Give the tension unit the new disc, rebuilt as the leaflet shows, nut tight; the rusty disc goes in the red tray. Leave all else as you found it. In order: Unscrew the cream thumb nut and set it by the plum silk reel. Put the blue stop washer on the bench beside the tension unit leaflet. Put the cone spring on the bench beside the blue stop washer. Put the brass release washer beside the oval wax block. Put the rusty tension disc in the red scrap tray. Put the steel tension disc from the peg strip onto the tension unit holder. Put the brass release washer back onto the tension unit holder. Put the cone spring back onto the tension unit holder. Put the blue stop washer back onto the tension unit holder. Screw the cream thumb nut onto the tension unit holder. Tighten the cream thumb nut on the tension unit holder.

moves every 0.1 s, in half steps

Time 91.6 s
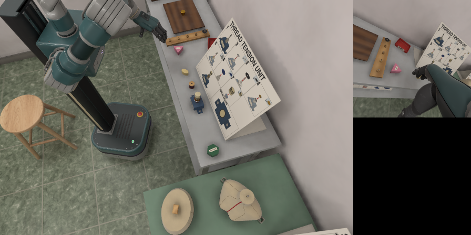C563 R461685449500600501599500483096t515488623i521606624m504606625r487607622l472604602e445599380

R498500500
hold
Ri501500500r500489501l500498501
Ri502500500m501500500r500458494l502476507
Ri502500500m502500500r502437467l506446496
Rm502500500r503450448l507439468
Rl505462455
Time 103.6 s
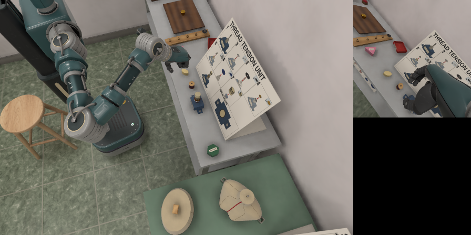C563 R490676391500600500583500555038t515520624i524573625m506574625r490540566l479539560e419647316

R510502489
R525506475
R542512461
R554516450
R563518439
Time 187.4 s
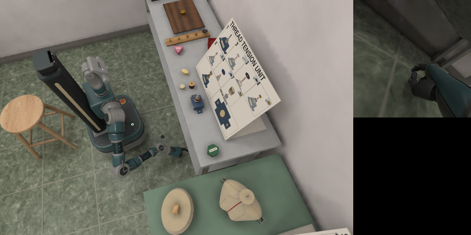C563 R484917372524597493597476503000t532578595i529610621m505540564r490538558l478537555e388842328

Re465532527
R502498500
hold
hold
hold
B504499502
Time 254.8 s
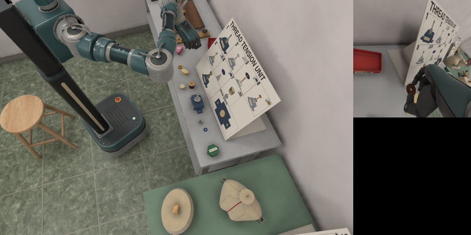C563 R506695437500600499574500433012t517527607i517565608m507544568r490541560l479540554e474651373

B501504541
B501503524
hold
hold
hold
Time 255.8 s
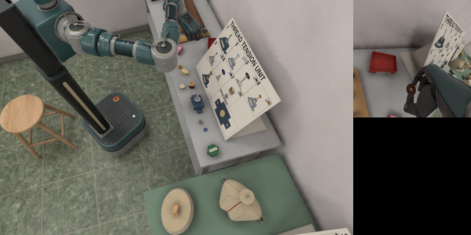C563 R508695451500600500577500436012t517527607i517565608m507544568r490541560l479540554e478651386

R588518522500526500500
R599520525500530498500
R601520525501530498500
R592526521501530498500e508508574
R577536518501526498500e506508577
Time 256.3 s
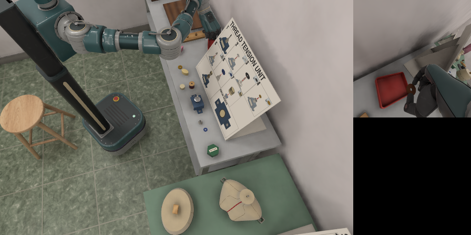C563 R533701457499600500558501419012t517527607i517565608m507544568r490541560l479540554e481654403

R550558512500516498500e502518557
R524574506
R506570501
R500556500
R498538500
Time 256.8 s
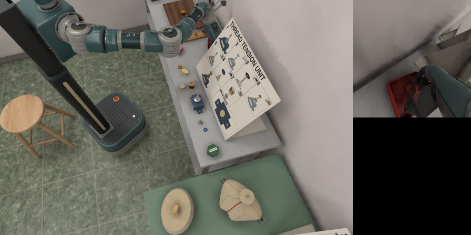C563 R541718458499600500552500415012t517527607i517565608m507544568r490541560l479540554e481660412

R496524501
R496510499
R498502500
R498500500
hold
Ri500497499
R498500500500502500500t500501500i500499500
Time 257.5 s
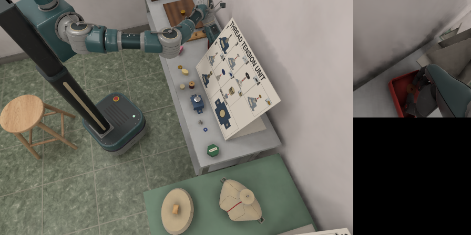C563 R541721459500600500552500415012t517527607i517565608m507544568r490541560l479540554e481661412

Rt500499500i500501500
Rt500498500
R496498499t500497500i500502500
R496480499t500497500i500503500
R498458500t499495500i499507500m500500501r500500501l500500501
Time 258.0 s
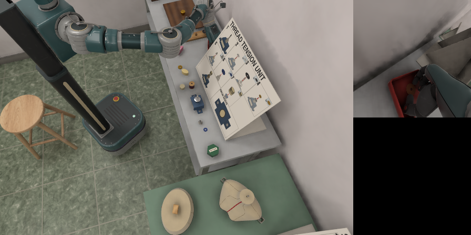C563 R541721459500600500552500414015t517525607i517567607m507544568r490541560l479540554e481661412

R497430505i499507500m500500504r500500502l500499502
R492420510500494498500i499504500m500500505r500499504l500498503
R487434522500470498500t500499500r500499504e502466483
R483458533500442500500m500500503r500500502l500500502
R479480540500422500500r500500502
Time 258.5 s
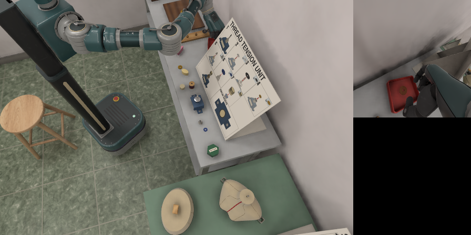C563 R539704463500600500568500427023t516521607i516573607m507544573r490540564l478539558e482654408

R478492546500412500500l500500502
R476496551500408500500
R475498556500408500500e497494464
R475498556502408500500
R476498553502410500500
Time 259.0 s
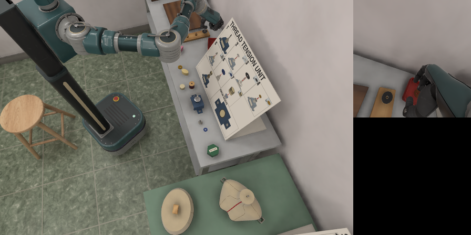C563 R534704477500600499600500500023t517520607i516573607m507544574r490540566l478539560e481653398

R477496549502410500500
R479502542502416500500
R487514530502446500500
R492524516
R494520508e499502506
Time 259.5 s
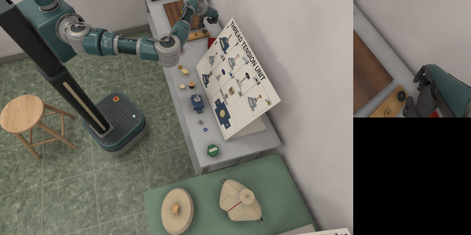C563 R530706486501600499584500554023t517520607i516573607m507544574r490540566l478539560e480655395

hold
hold
hold
hold
hold
R498496499
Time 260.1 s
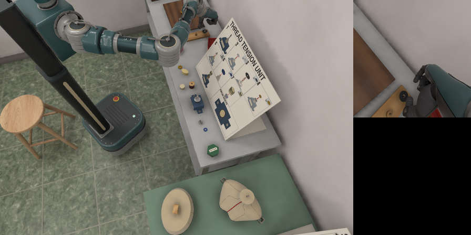C563 R530707486500600500585500553023t517520607i516573607m507544574r490540566l478539560e480654395

R497496497
hold
hold
hold
R493510496
R487526491500500502500
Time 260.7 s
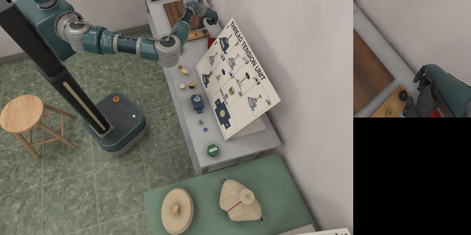C563 R530708486500600500585500553023t517520607i516573607m507544574r490540566l478539560e480654394

R489538490
R493540496
R496532501
R496522501
R498510500
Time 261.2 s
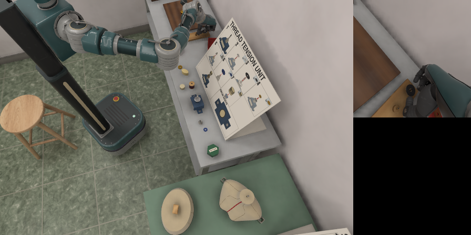C563 R529716485499600500585500553023t517520607i516573607m507544574r490540566l478539560e480657393

hold
hold
hold
Rt501505500i501495500
R498500499
Ri500495500
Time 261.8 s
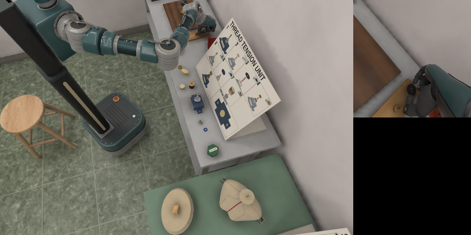C563 R529717484499600500585500553017t517525607i517569607m507544574r490540566l478539560e480658394

Rt500502500i500495500
Ri501495500
Rt500502500i501495500
Rt500499500i500499500
Rt500502499i500498499m500500499r500500499l501501499
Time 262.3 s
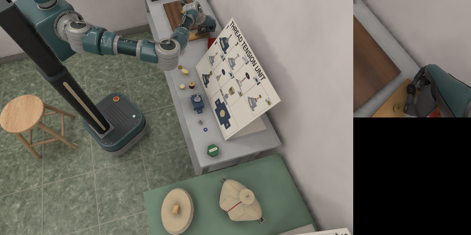C563 R529717484499600500585500553014t517525607i518565608m507544574r490540566l478539560e480658393

Rt500503498i500498498m500500497r500500497l501501497
Rt500505498i500496498
Rm500500497r500500497l500500497
Rt500503499m500500497r500500497
Rm500500497l500501498
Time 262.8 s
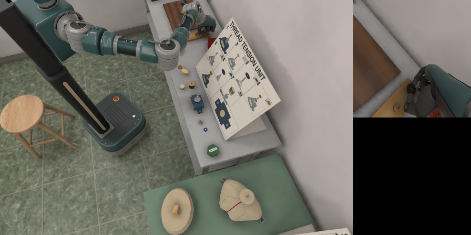C563 R529717484500600500585500553012t517527606i518565607m507544569r491540561l479540556e480658393

R498500500i501495499m500500497r499501498
R498494500
R498486500
R498474500
R496466501
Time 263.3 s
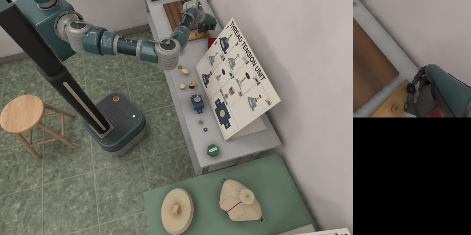C563 R529715484499600500585500553012t518528606i518565608m507544567r490541560l479541555e480657393

R496464501
R496468501
R498480499
hold
hold
hold
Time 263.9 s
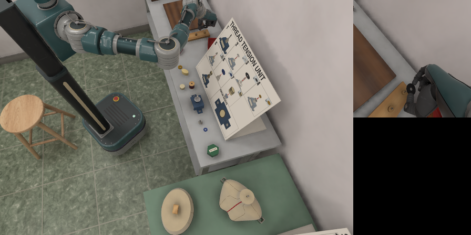C563 R529709484499600500585500553011t518528606i518565608m507544567r490541560l479541555e480655393

R496478501
R496456501
R489434498e501476494
R476430494e499474486
R445448485e495478472
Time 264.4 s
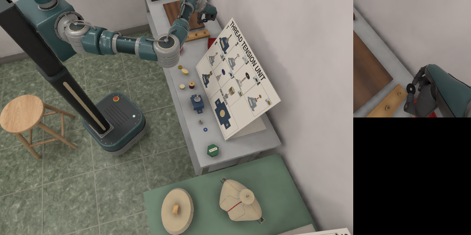C563 R527697484500600501585500553011t518528606i518565608m507544567r490541560l479541555e480651391

R414478476
R397496467
R400498461498498500500
R420500441
R445500419498496500500
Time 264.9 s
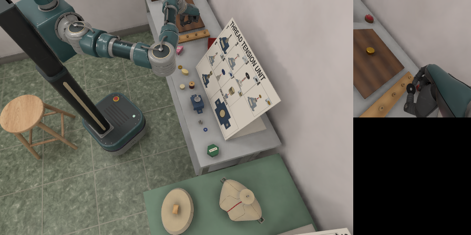C563 R506694477500600500584500554011t518528606i518565608m507544567r490541560l479541555e475650378

R478500402500492500500
R506500398500490502500
R522500398500490502500
R525498399500492500500
R524498397498492499500
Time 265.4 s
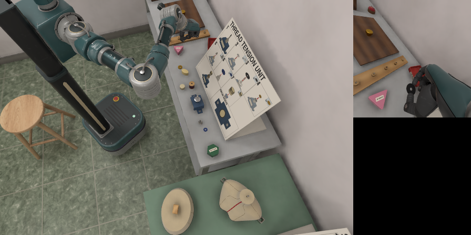C563 R505695448500600500580500560011t518528606i518565608m507544567r490541560l479541555e460649354

R524498397498492500500
R526498397500492500500
R529498398500492500500
R530498404500492498500
R531498418500492498500
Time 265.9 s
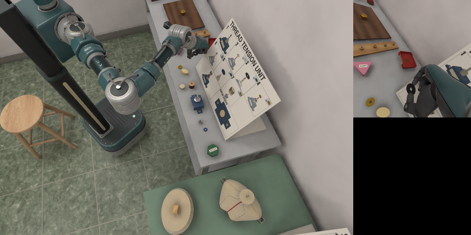C563 R512694422500600500575500566011t518528606i518565608m507544567r490541560l479541555e444647340

R529498443e482506486
R528498471
R517500492t500501499i501495497
hold
hold
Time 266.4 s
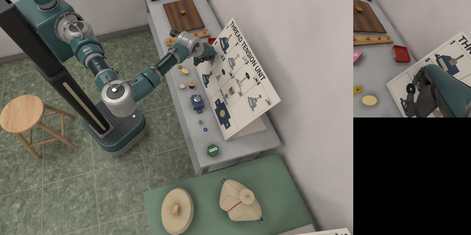C563 R518695413500600500574500568012t518527607i518565608m507544567r490541560l479541555e442647339

hold
R498498500
B499499498
B496496489
B489489472
